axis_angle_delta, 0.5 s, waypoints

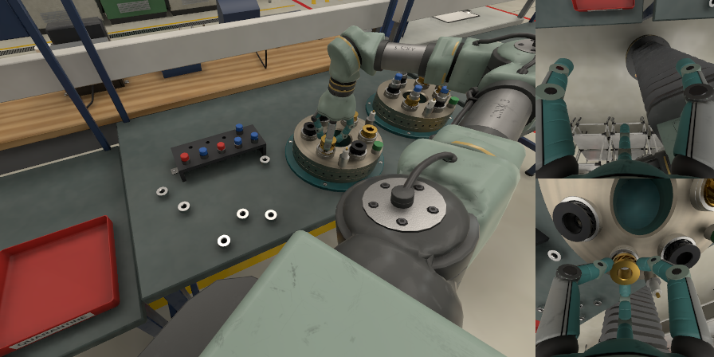R 266 -606 119, 1 0 -100, -98 18 -1, 36, tips 0 -26 146, 23 14 146, -21 13 146. L 355 127 364, 0 0 -100, 0 -100 0, 142, tips 0 82 147, 71 -41 147, -71 -41 147. Base. Head -53 49. Camera 71 -65 583, 40 -53 -75, -80 -60 0

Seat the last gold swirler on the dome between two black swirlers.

right position: 0.0 0.3 -0.8; rotation: 0.03 0.23 0.97 0.3; gripper: 2.1; thumb: 0.0 1.5 -0.6; index: -2.0 -1.2 -1.0; middle: 1.7 -1.1 -0.9
left position: 0.0 0.0 0.0
base: 0.0 0.0 0.0
